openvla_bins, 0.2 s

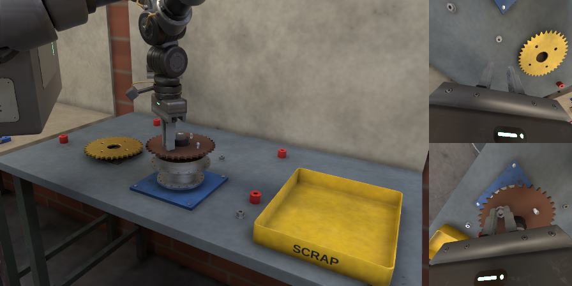R -117 1 890, -3 93 36, -50 -33 80, 16. L -161 -142 1142, -3 93 36, -99 3 -16, 30. Base. Camera 471, 3 -93 -36

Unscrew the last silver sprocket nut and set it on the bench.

128 128 128 130 48 97 0 128 128 128 128 128 128 70 128 128 128
